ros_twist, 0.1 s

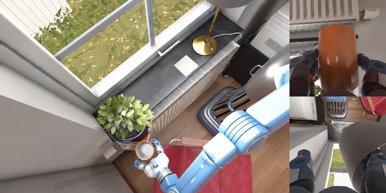R 446 32 518, 0 0 -100, 0 100 0, 115, tips 0 -72 116, 15 70 118, -15 70 118. L 248 765 79, 89 -1 -45, 1 100 1, 70, tips 0 48 116, 16 -45 117, -15 -45 117. Camera 194 719 862, 30 -14 -94, -65 -76 -10

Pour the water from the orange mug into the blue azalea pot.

right_twist: {linear: {x: 0.000, y: 0.000, z: 0.000}, angular: {x: 0.00, y: 0.00, z: 0.00}}
right_gripper: {position: 0.115}
right_thumb: {thumb_x: 0.000, thumb_y: 0.000, thumb_z: 0.000}
right_index: {index_x: 0.000, index_y: 0.000, index_z: 0.000}
right_middle: {middle_x: 0.000, middle_y: 0.000, middle_z: 0.000}
left_twist: {linear: {x: -0.002, y: -0.005, z: -0.016}, angular: {x: -0.05, y: -0.07, z: 0.00}}
left_gripper: {position: 0.055}
left_thumb: {thumb_x: 0.000, thumb_y: 0.000, thumb_z: 0.000}
left_index: {index_x: 0.000, index_y: 0.000, index_z: 0.000}
left_middle: {middle_x: 0.000, middle_y: 0.000, middle_z: 0.000}
